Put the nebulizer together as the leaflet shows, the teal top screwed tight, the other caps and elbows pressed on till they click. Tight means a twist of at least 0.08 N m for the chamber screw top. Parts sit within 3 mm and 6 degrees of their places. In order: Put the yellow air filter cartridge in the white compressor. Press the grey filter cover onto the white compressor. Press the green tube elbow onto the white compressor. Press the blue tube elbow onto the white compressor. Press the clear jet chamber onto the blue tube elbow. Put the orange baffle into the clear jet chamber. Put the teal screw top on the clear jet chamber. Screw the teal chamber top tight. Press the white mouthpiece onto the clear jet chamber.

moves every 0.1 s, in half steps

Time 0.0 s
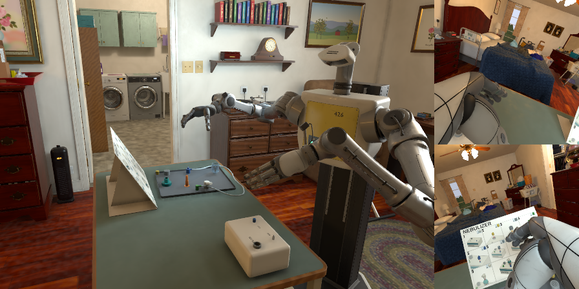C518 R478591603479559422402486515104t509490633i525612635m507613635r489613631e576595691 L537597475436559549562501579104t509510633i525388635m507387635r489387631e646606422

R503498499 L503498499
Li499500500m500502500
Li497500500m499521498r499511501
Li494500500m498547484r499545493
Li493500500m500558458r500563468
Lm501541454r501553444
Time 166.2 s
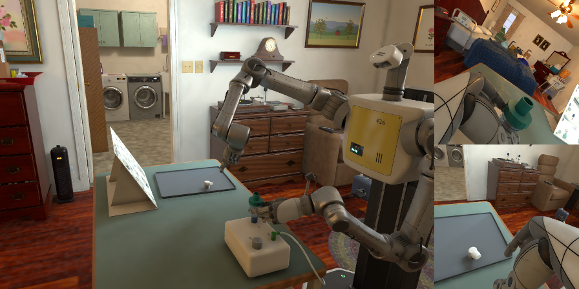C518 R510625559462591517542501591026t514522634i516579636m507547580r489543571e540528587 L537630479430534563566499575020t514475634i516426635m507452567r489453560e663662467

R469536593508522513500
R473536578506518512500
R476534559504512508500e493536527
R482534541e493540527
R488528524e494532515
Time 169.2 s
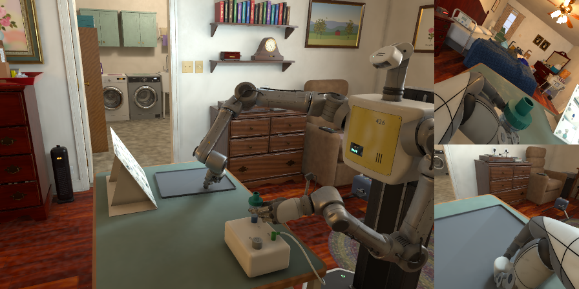C518 R493657586457586527553500585011t515530634i517567635m507548574r489543566e536554594 L537630479430534562566499575020t514475634i516426635m507452567r489453560e663662467

Rt503528490m500500497r500501497
Rt503528490m500500497r500501497 Lt503477494
R502496497t503528490m500500497r500501497 Lt503477494
Rt503528490m500500497 Lt503477494
Rt503528490m500501497r500501498 Lt503477494
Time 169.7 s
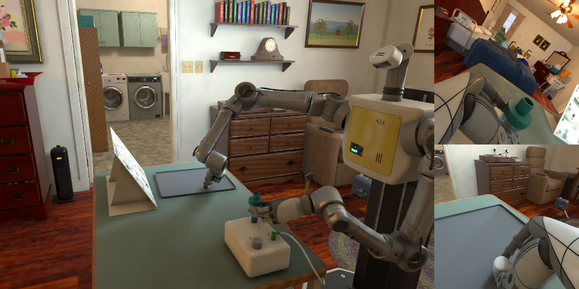C518 R493657585457586527553500585011t515531634i519567636m507548570r489545562e536554594 L537630479430534562566499575020t514475634i516426635m507452567r489453560e663662467

R503498499t503528490 Lt503477494
Rt504528490r500502499 Lt503477494
R504488498t504528490 Lt503477494
R506468495t504528490 Lt503478494
R511446484500498500500t504528490 Lt503477494
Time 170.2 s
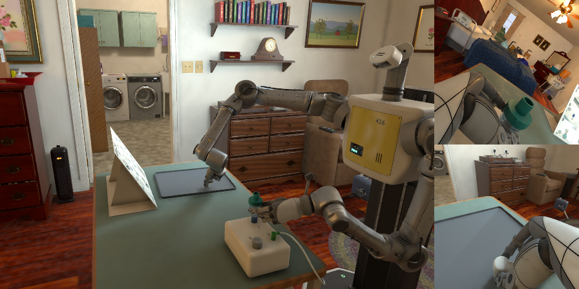C518 R494653585457586527553500585011t515531634i519567636m507549568r489547560e536552594 L537630479430534562566499575020t514475634i516426635m507452567r489453560e663662467

R521432466500490500500t504528490 Lt502477494
R533428445500480500500 Lt502477494
R544428423500472500500 Lt502478494
R553432410501466498500e507444459 Lt502478494
R558438402503460499500 Lt502478494
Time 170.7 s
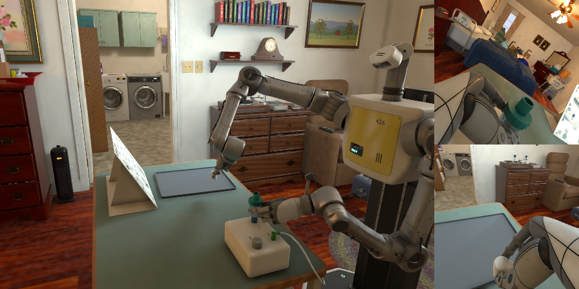C518 R504635566452586516531500595011t515531634i519567636m507549568r489547560e538537591 L537630479430534562566499575020t514475634i516426635m507452567r489453560e663662467

R560446396502456501500 Lt502477494
R561450394500454500500 Lt502477494
R563452395501452498500 Lt502477494
R563452395501452498500 Lt502478494
R561452394501452498500e518458432 Lt502478494
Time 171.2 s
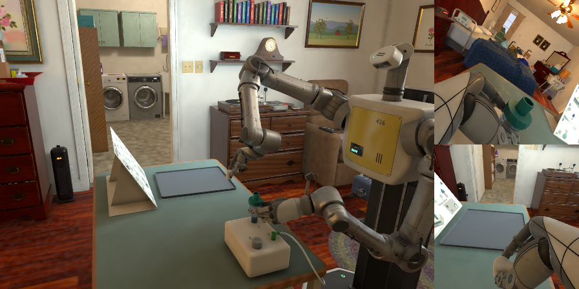C518 R520622537450586495488499599011t515531634i519567636m507549568r489547560e541525576 L537630479430534562566499575020t514475634i516426635m507452567r489453560e662662467

R560452396500452500500e521456434 Lt502477494
R560452396500452500500e524460437 Lt502477494
R560452396500454500500e526464438 Lt502477494
R557454396500458500500e527468441 Lt502478494
R554458401500462500500e527472443 Lt502478494
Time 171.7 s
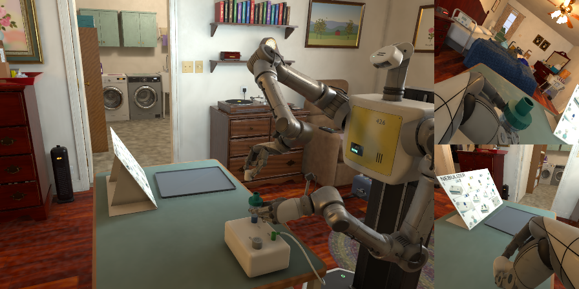C518 R535610508456586476449498586011t515531634i519567636m507549568r489547560e548514558 L537630479430534562566499575020t514475634i516426635m507452567r489453560e663662467

R548464409498468499500t507528490e527478451 Lt502478494
R540470418498474499500 Lt502477494
R531478431500480500500t507528490 Lt502477494
R521488442t507528490 Lt502478494
R511498456t507528490 Lt502478494
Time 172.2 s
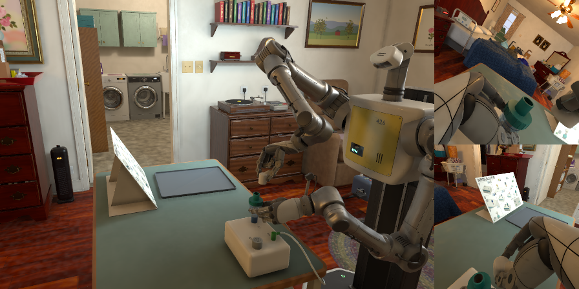C518 R543605489461587469435498576011t515531634i519567636m507549568r489547560e554511545 L537630479430534562566499575020t514475634i516426635m507452567r489453560e662662468

R499506473t507528490 Lt502478494i504523493
R495508489t508528489 Lt502477494
R497504498t508528489 Lt501477494i503523493
Rt508528490 Lt501477494
Rt508528490 Lt502478494
Rt508528490 Lt501478494
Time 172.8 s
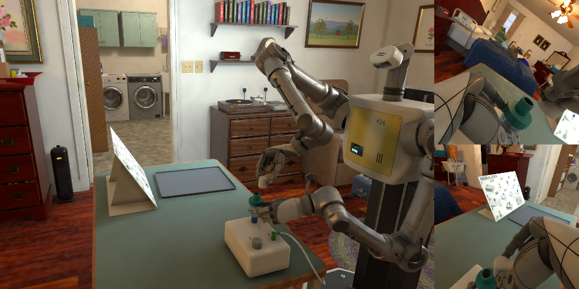C518 R543606486461587468435498576011t515531634i519567636m507549568r489547560e554513542 L537630479430534562566499575020t514475634i516426635m507452567r489453560e663662468

Rt508528490 Lt501477494
Rt508528490 Lt501477494
R502498504t509528490 Lt501477494
Rt509528490 Lt501477494
Rt509528490 Lt501477494
Rt509528490 Lt501478494
Rt509528490 Lt501478494
R500500500t509528490 Lt501477494
R491500492499500497500t510528490 Lt501477494
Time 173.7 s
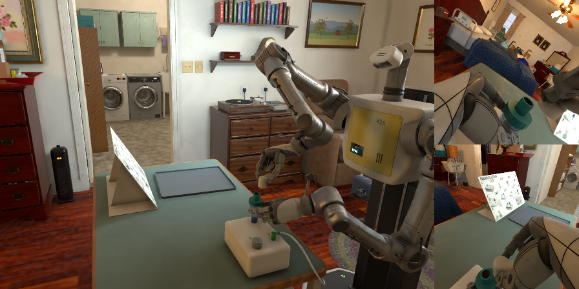C518 R542606486461587468435499576011t515531634i519567636m507549568r489547560e554513542 L537630479430534562566499575020t514475634i516426635m507452567r489453560e663662467

R483500483501500496500t510528490 Lt501478494
R479504478501500496500t510528490 Lt501478494
R479508478502500497500t510528490 Lt501478494
R484510484t510528489 Lt501477494
R495512494t510529489 Lt501477494
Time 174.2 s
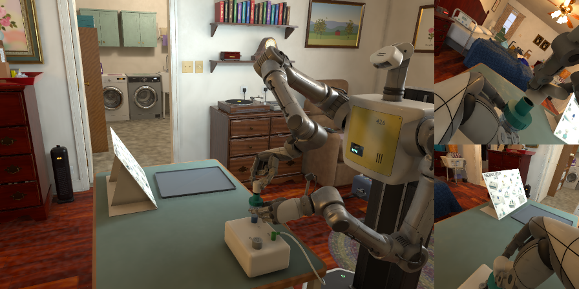C518 R537608481464588470435500576011t515531634i519567636m507549568r489547560e553516541 L537630479430534562566499575020t514475634i516426635m507452567r489453560e663662467

R500508500t511529489 Lt501477494
R502502501t511528490 Lt501478494
Rt511528490 Lt501478494
Rt511528490 Lt501478494
Rt511528490 Lt501478494
R502502501499500497500t511528490 Lt501478494
R501506503t511528489 Lt501478494
